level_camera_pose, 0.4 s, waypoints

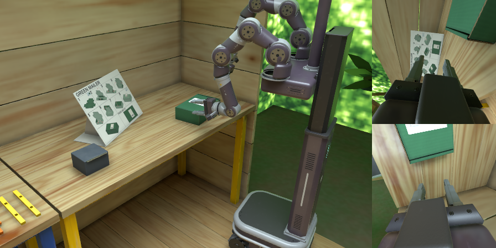R 213 652 1919, -29 95 14, -79 -32 53, 50. L 49 685 1580, -83 17 53, 14 99 -9, 50. Base. Camera 826, 0 45 90, 100 -1 0
R553663730471595514421468553050 L512671645417517553514599491050 B500500500

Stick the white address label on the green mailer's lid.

R554663731472595514421469553050 L512671645417517553515598491050 B500501500
